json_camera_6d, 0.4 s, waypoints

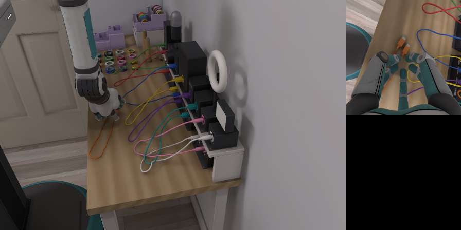R -224 -21 1074, 2 26 97, 95 30 -10, 26, tips 0 -21 146, 20 -6 147, 12 17 147, -12 17 146, -20 -6 147. Base. Camera 682, -2 -80 -60
{"arm": {"position": [-0.224, -0.021, 1.074], "rotation": [0.318, -0.917, 0.240, 0.948, 0.302, -0.102], "gripper": 0.026, "thumb": [0.000, -0.021, 0.146], "index": [0.020, -0.006, 0.147], "middle": [0.012, 0.017, 0.147], "ring": [-0.012, 0.017, 0.146], "little": [-0.020, -0.006, 0.147]}, "base": [0.000, 0.000, 0.000]}

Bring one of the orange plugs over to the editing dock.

{"arm": {"position": [-0.221, -0.024, 1.127], "rotation": [0.304, -0.921, 0.242, 0.952, 0.287, -0.102], "gripper": 0.026, "thumb": [0.000, -0.020, 0.146], "index": [0.020, -0.006, 0.147], "middle": [0.013, 0.017, 0.146], "ring": [-0.012, 0.017, 0.147], "little": [-0.019, -0.006, 0.146]}, "base": [0.000, 0.000, 0.000]}
